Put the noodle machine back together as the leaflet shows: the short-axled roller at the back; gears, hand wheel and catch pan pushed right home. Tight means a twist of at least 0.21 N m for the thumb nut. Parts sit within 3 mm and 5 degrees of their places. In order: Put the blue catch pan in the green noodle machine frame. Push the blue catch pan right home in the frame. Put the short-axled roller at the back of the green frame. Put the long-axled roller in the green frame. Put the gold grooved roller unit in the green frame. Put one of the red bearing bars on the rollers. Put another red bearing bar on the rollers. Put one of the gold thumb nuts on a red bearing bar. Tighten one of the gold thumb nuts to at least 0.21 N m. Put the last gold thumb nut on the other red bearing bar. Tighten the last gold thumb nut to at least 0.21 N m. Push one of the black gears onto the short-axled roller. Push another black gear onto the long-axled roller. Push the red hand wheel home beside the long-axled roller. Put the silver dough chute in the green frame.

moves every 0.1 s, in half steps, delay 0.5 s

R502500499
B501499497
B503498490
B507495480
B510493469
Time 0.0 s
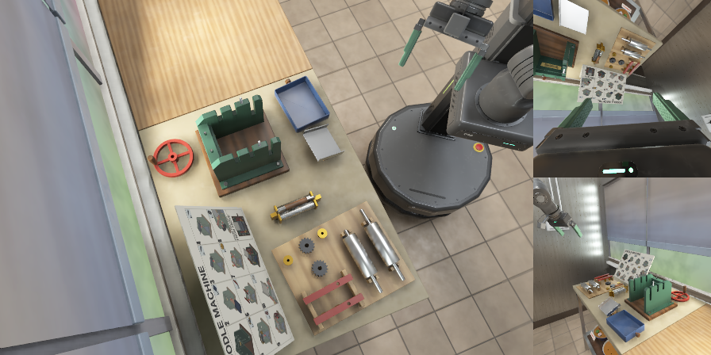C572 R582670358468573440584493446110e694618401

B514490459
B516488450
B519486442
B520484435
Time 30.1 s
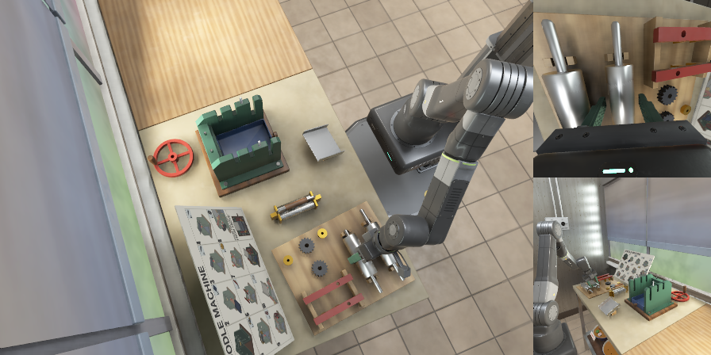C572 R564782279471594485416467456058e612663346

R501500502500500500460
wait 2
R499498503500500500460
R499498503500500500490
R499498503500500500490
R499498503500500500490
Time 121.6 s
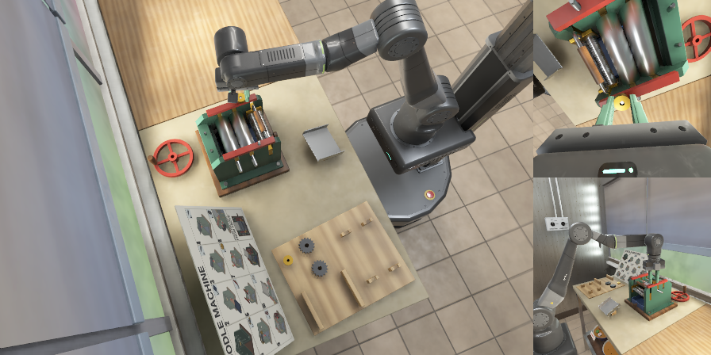C572 R477740387500600500400500505027e569667386

R504500498498606501500
R504500498497606499500
R504500498497606499500
R504500498498604501500
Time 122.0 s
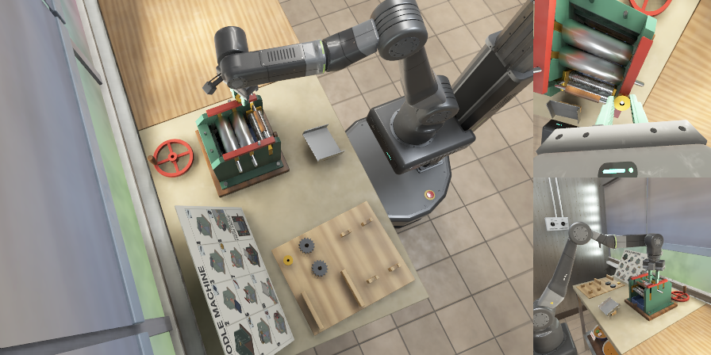C572 R477740387499600500433500574027e569666386

R504500498498604501500
R504500498497606499500
R504500498497606499500
R503500496498606501500
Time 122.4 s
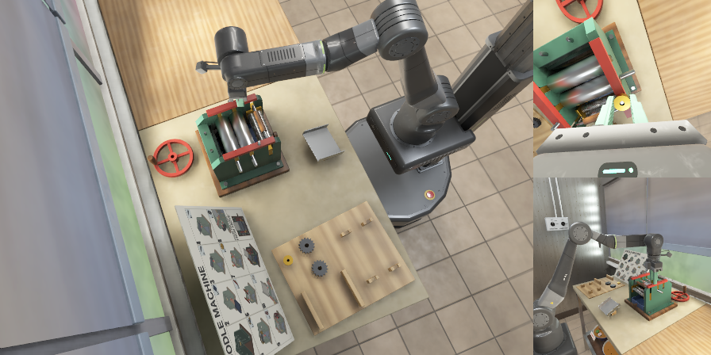C572 R477741388499600500505500600027e569666386

R503500496498606501500
R503500496498604501500
R504500498498604501500
R504500498498606501500
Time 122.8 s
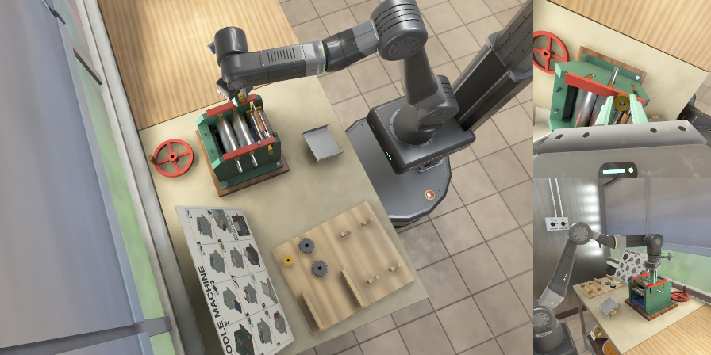C572 R477741388500600500574500567027e569667386

R501500497498606501500
R501500497498606501500
R501500497499598503510
R501500497499562503500
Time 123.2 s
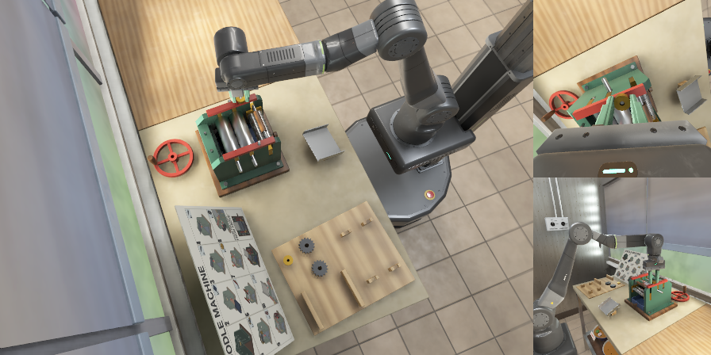C572 R477741388500600500600500504027e569667386

hold
hold
R503496501500492500500
R503496501500454500500
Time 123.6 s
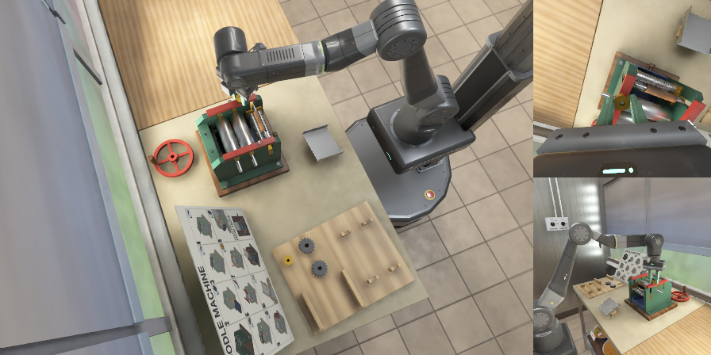C572 R477741388500600500567500426027e569667386

R503498501500412500500
R502500499500392500500
R502498499501388502500
R502498499501388502500
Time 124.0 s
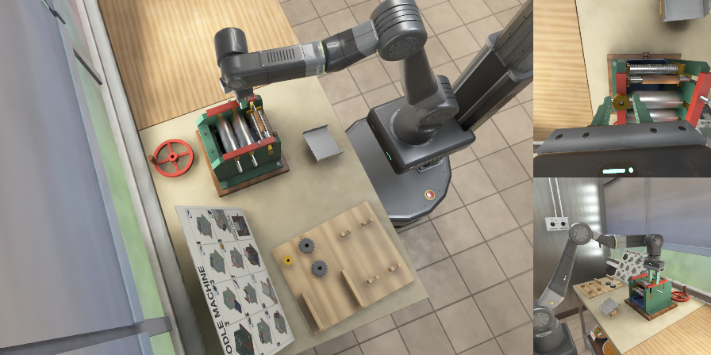C572 R477741387500600500544500410037e569667385

R504498500500388500500
R503498501500388500500
R502498499500388500500
R502498499501388502500
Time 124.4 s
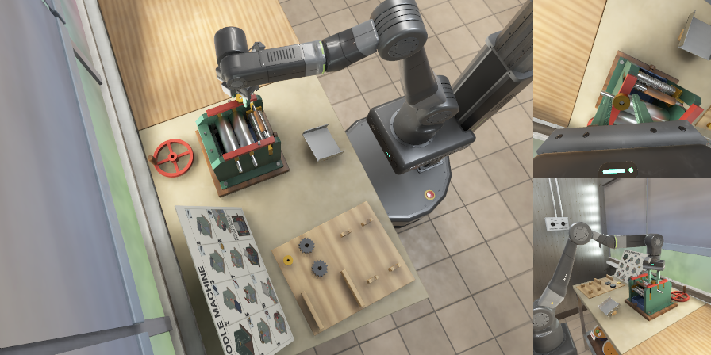C572 R477741387500600500584500446037e569667386

R502500499503388501500
R503498501502388499500
R502498499500388500500
R502498499500388500500
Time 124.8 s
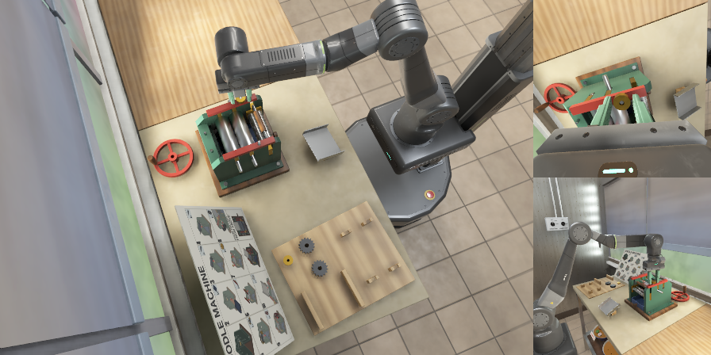C572 R477741387499600499597501526037e569666386

R503498501501388502500
R502498499501388502500
R503498501502388499500
R502498499502388499500
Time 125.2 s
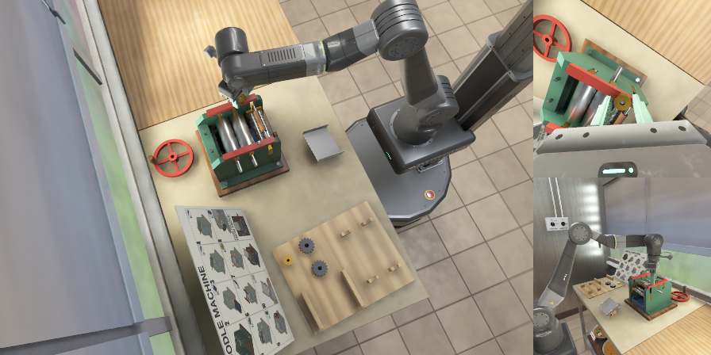C572 R477741387499600500554500584037e569667386

R502500499501388502500
R502500499501388502500
R503498501500388500500
R502498499500388500500
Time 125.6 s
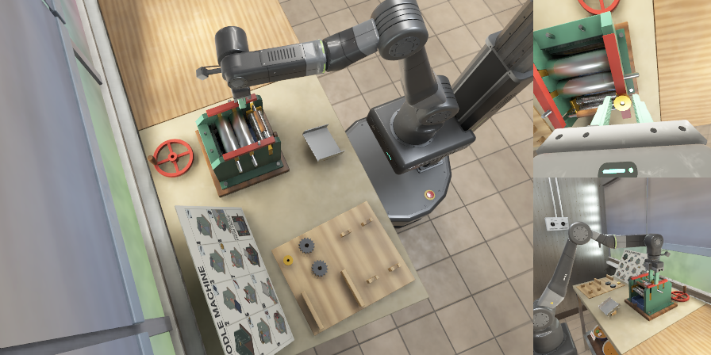C572 R477741387499600499464500593037e569666386

R502498499501388502500
R502498499501388502500
R503498501503388501500
R503498501503388501500
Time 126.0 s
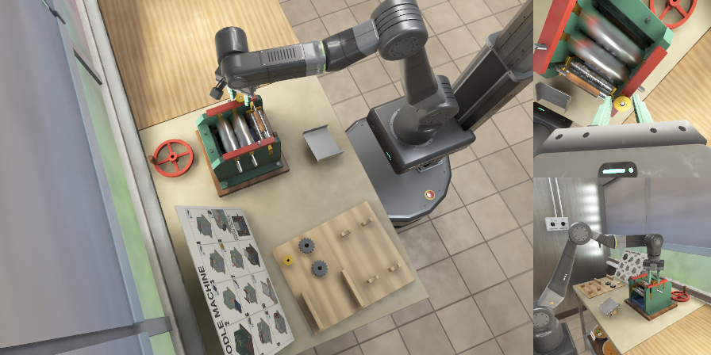C572 R477741387499600500411500546037e569666386

R502498499500396500500
R502498499500434500500
R503500501500476500500
hold
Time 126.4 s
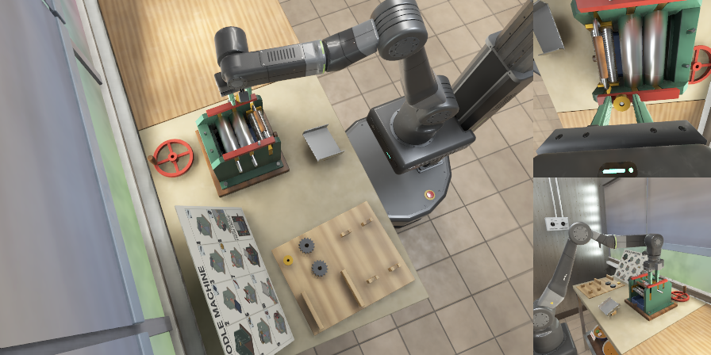C572 R477741387499600499411499455037e569667386

R502498499500500500463
hold
hold
hold
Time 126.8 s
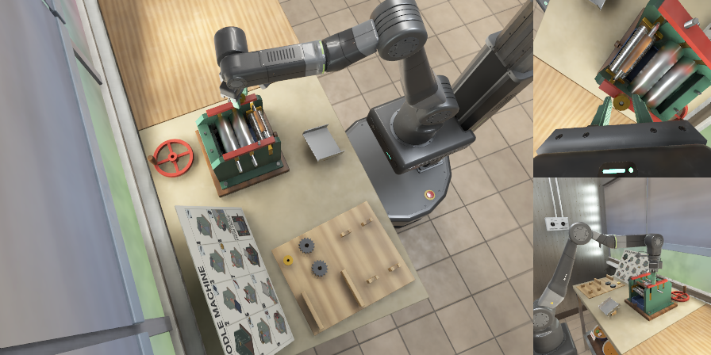C572 R477741387500600500460500408037e569667386

hold
hold
hold
hold
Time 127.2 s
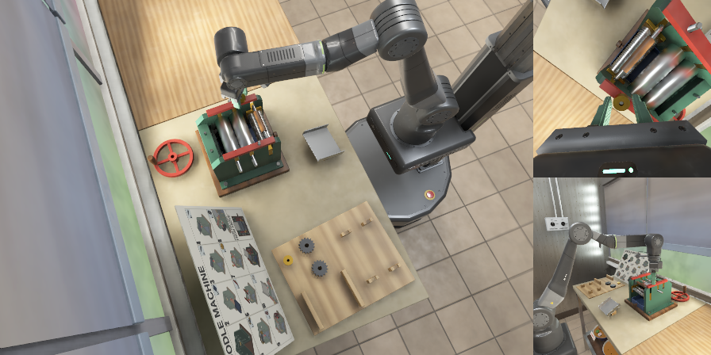C572 R477741387500600500462500407037e569667386

R502498499498548501500
R502498499498594501500
R502498499498610501500
R502498499498612501500
R502498499498612501500
R502498499498612501500
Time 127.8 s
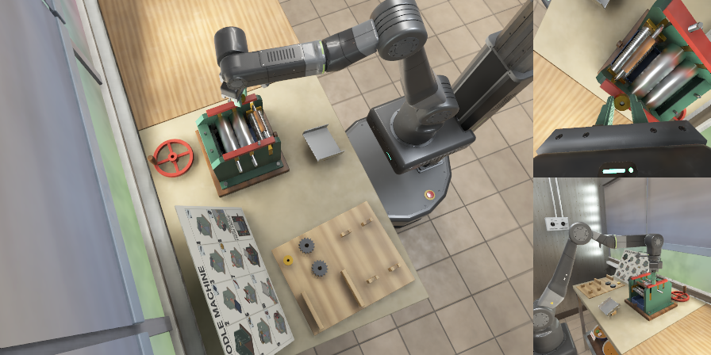C572 R477741387500600500462500407027e569667386

R502498499498612501500
R502498499498612501500
R502498499498612501500
R504498498498612501500
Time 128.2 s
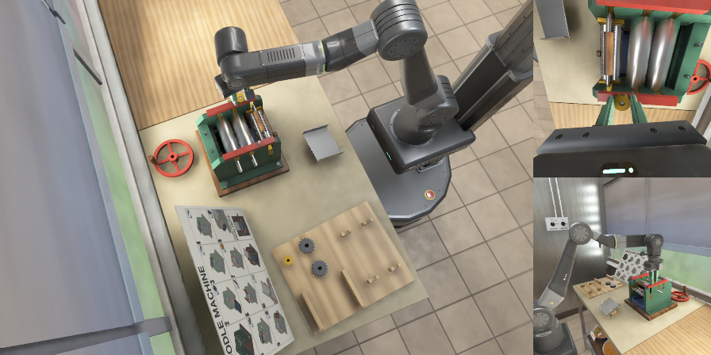C572 R477741387500600500409500458027e569667386

R504498498498612501500
R504498498498612501500
R504498498498612501500
R504498498498612501500
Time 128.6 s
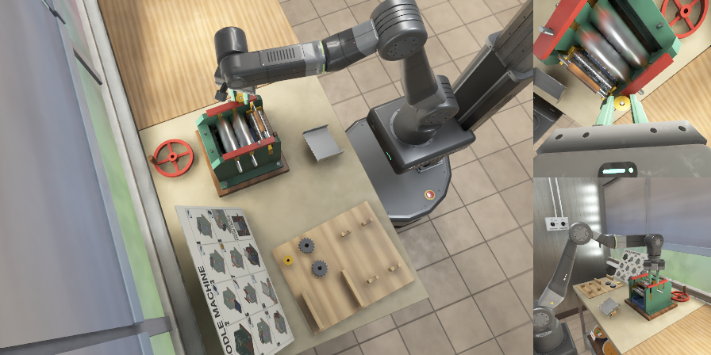C572 R477741387500600500408500539027e569667386

R504498498497612499500
R504500498497612499500
R504500498498612501500
R504500498498614501500
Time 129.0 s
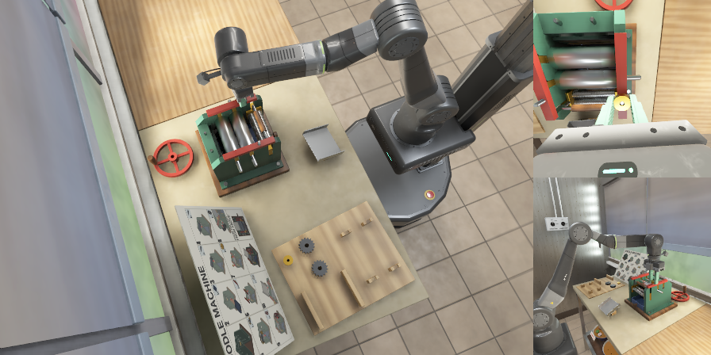C572 R477741387499600500468500595027e569666386

R503500496498614501500
R503500496498612501500
R503500496498612501500
R503500496498612501500
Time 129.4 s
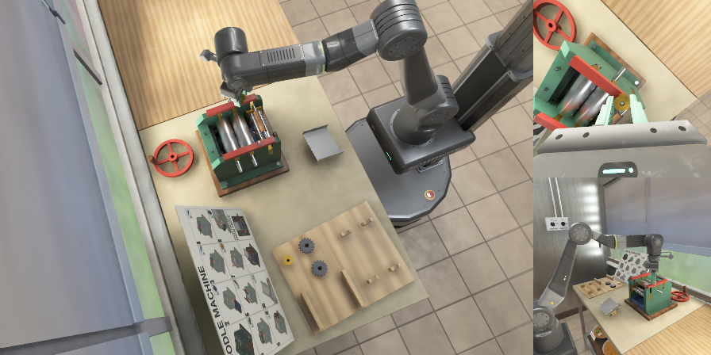C572 R477741388500600500549500587027e569667386

R503500496498612501500
R503500496498612501500
R501500497499612503500
R501500497499604503510
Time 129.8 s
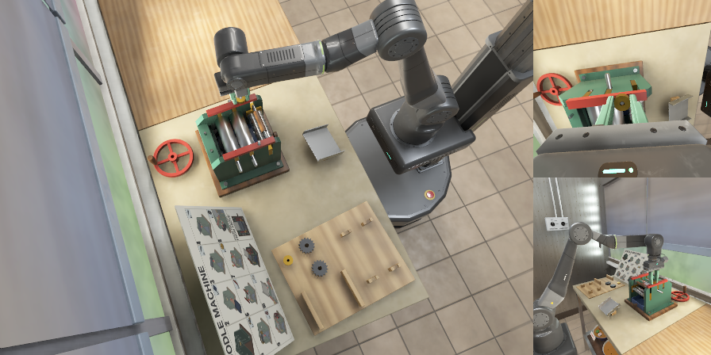C572 R477741388500600501598500522027e569667386

R501500497499566503500
hold
hold
R503498501498492501500
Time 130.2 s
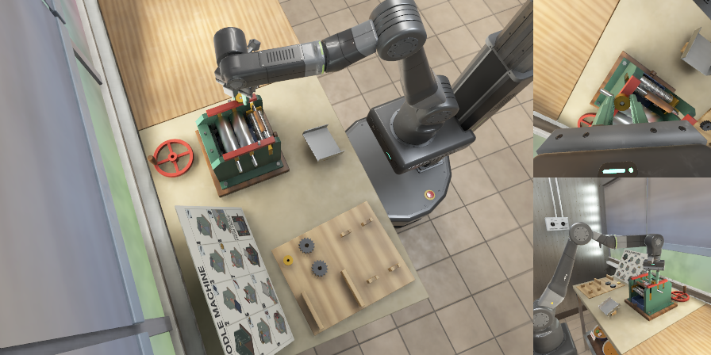C572 R477741388500600500582500442027e569667386

R503498501500454500500
R503498501500412500500
R502498499501392502500
R502498499501388502500
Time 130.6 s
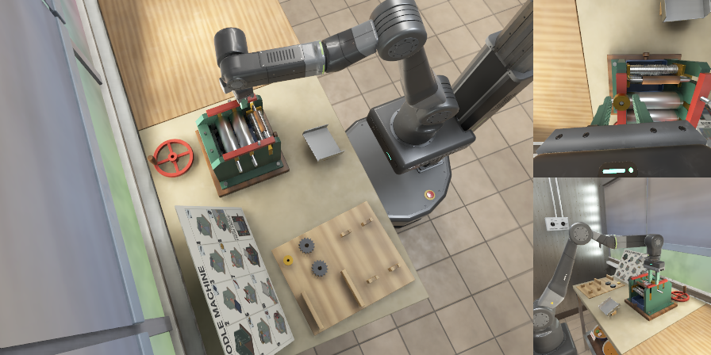C572 R477741387500600500544500410037e569667385

R502498499500388500500
R502498499500388500500
R503498501501388502500
R503498501503388501500
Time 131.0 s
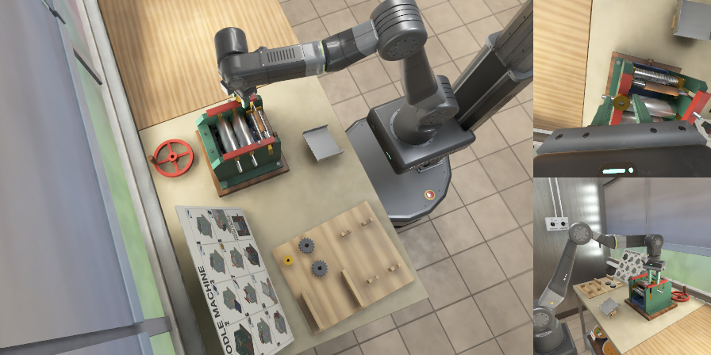C572 R477741387500600500564500423037e569667386

R502498499502388499500
R502498499500388500500
R502498499500388500500
R503498501501388502500
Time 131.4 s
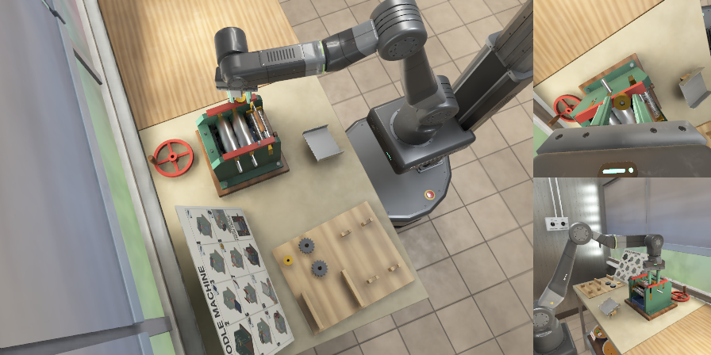C572 R477741387500600499600500495037e569667386

R502500499501388502500
R503498501502388499500
R502498499502388499500
R502498499500388500500
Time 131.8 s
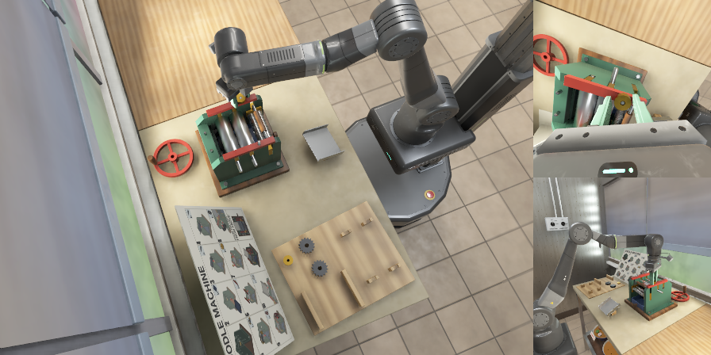C572 R477741387500600500571500571037e569667386

R502498499501388502500
R503498501501388502500
R504498498500388500500
R502498499502388499500
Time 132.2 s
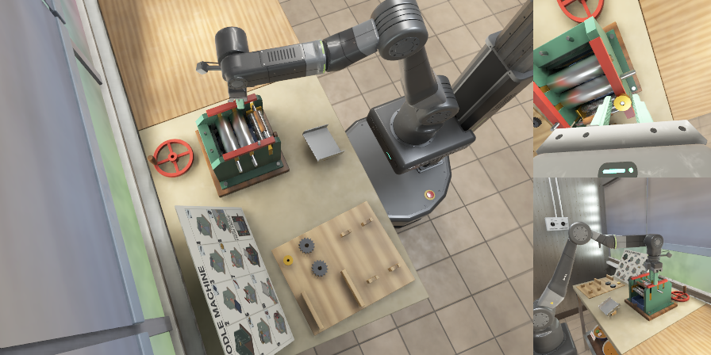C572 R477741387499600499495501600037e569667386

R502500499503388501500
R503500501501388502500
R503498501500388500500
R502498499500388500500
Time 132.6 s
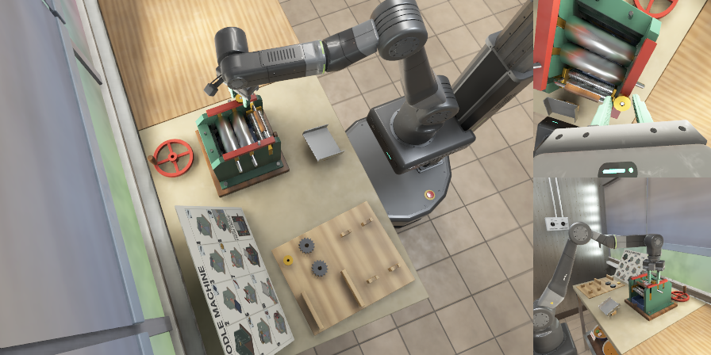C572 R477741387499600500416500555037e569666386

R502498499501388502500
R503498501501396502500
R503498501500434500500
hold
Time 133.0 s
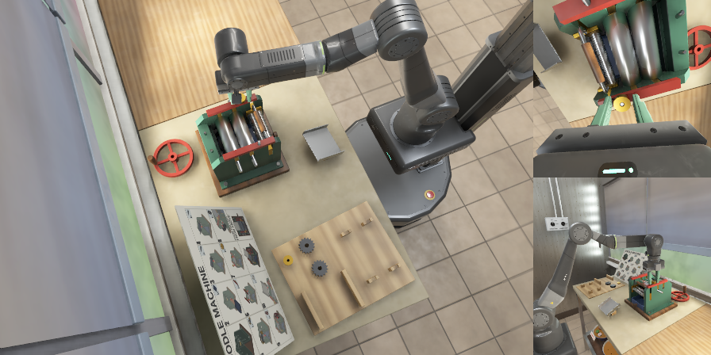C572 R477741387500600500403500474037e569667386

hold
R502498499500500500463
hold
hold
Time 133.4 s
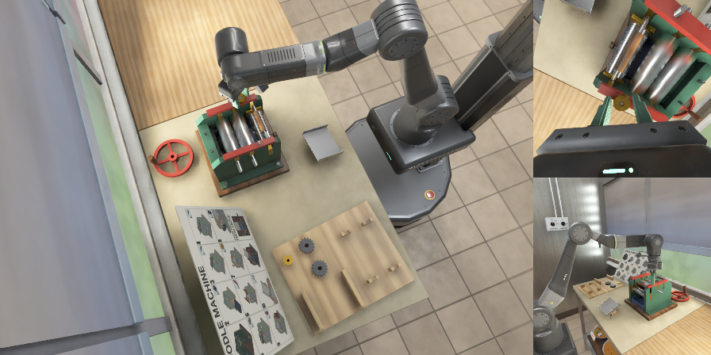C572 R477741387499600500445499417037e569666386

hold
hold
hold
R502498499500548500500
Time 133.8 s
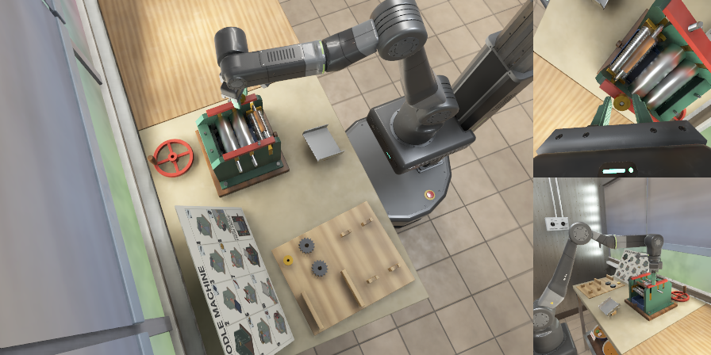C572 R477741387500600500462500408037e569667386

R502498499500594500500
R502498499500610500500
R502498499500612500500
R502498499500612500500
R502498499498612501500
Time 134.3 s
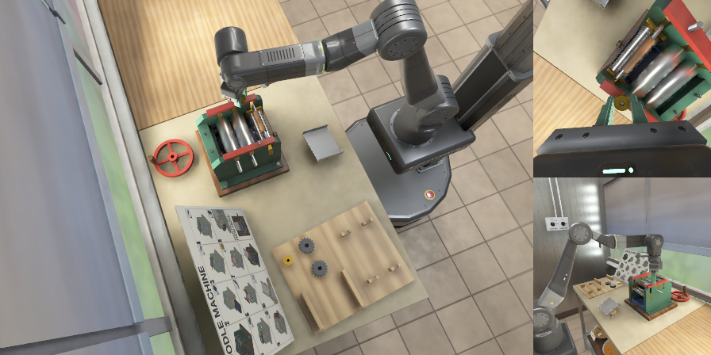C572 R477741387500600500462500407027e569667386

R502498499498612501500
R502498499498612501500
R504498498498612501500
R504498498498612501500
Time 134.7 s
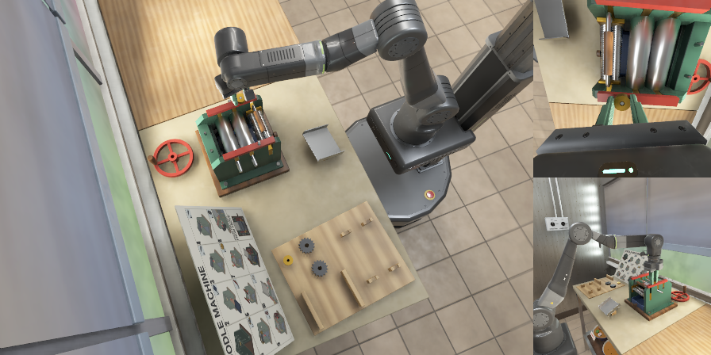C572 R477741387500600500409500459027e569667386

R504498498498612501500
R504498498498612501500
R504498498498612501500
R504498498498612501500
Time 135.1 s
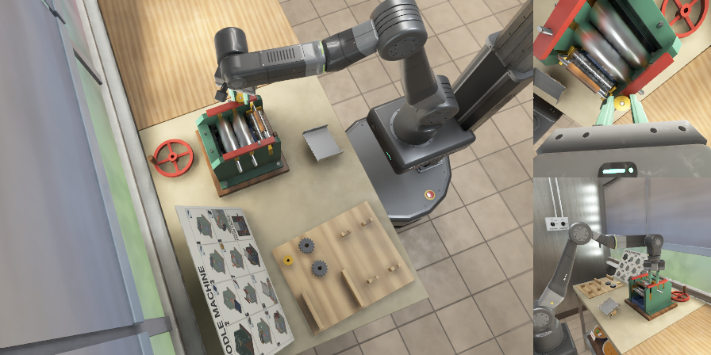C572 R477741387500600500405500530027e569667386

R504498498497612499500
R504498498497612499500
R504498498498612501500
R504498498498612501500
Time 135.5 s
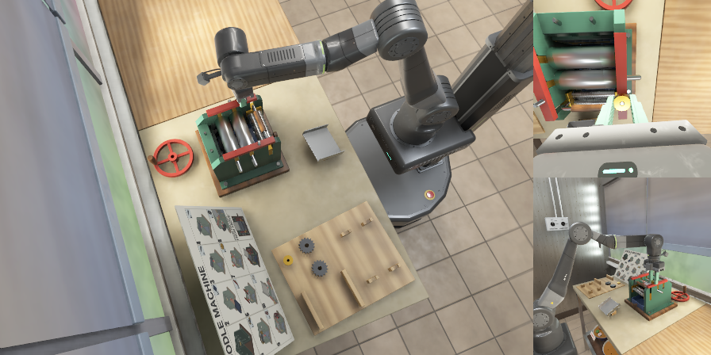C572 R477741387499600500458500591027e569666386

R503500496498614501500
R503500496498614501500
R503500496498612501500
R503500496496612502500
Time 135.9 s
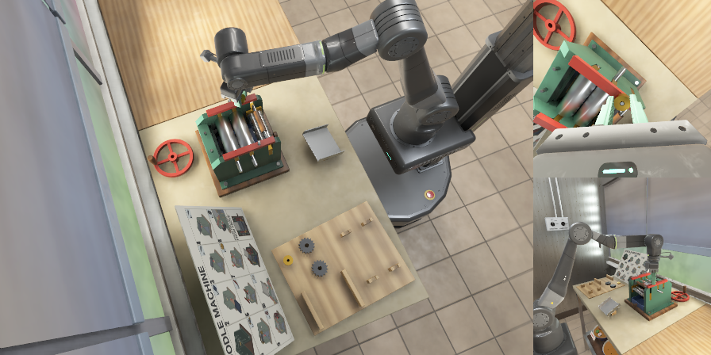C572 R477741388500600500549500587027e569667386

R501500497496612502500
R502500499498612501500
R502500499498612501500
R503500496498604501510
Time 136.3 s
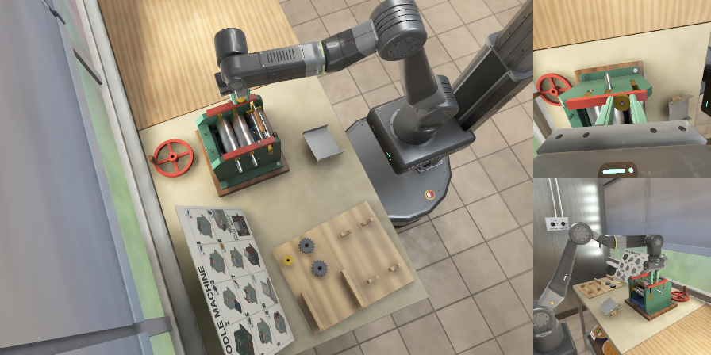C572 R477741388500600501598500522027e569667385

R503500496498566501500
hold
R502498499500504500500
R503496501500492500500
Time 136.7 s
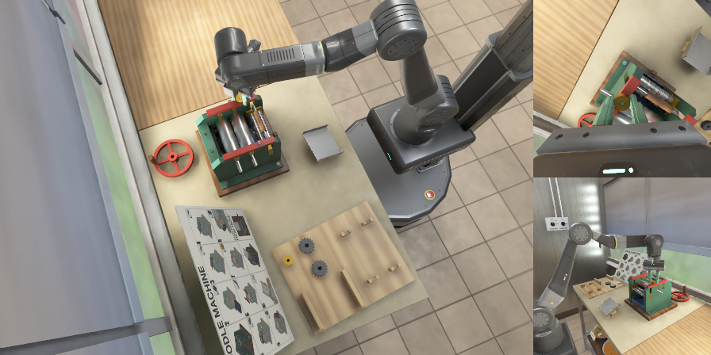C572 R477741388500600500587500451027e569667386

R503498501501454502500
R502498499501412502500
R502498499500392500500
R502500499500388500500
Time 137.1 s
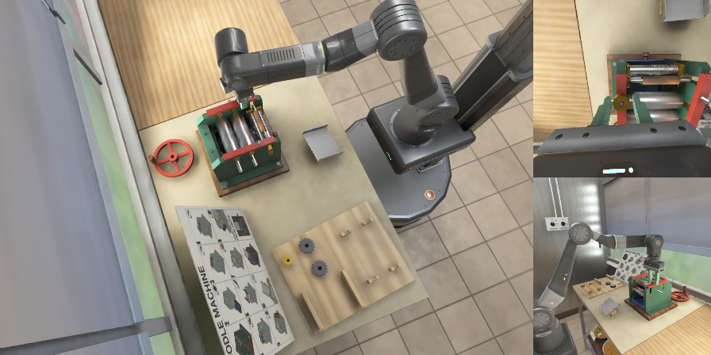C572 R477742387500600500544500410037e569667386

R503500501500388500500
R502498499500388500500
R502498499501388502500
R502498499501388502500
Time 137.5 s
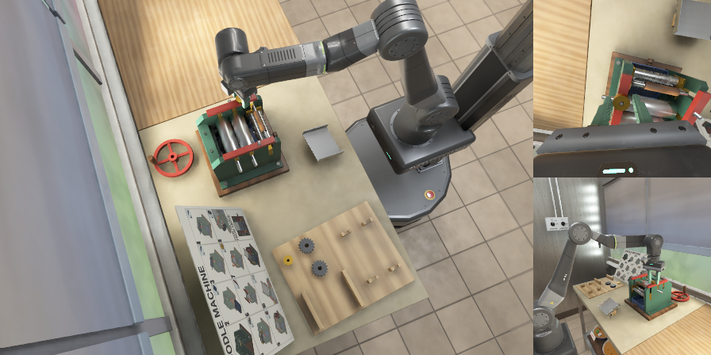C572 R477741387499600500571500429037e569666386

R503498501502388499500
R503498501502388499500
R502498499500388500500
R502498499500388500500
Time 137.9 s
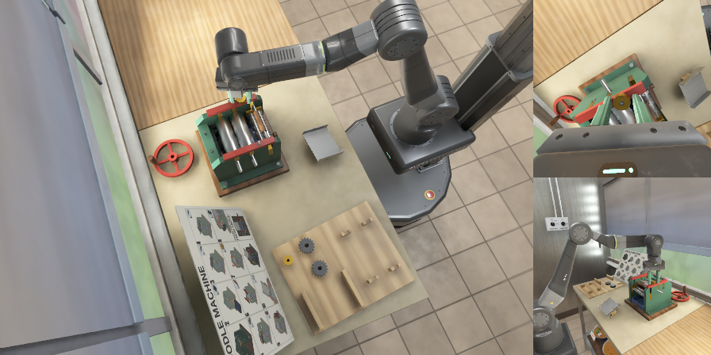C572 R477741387500600499600500505037e569667386

R502500499501388502500
R502498499501388502500
R503498501500388500500
R503498501502388499500
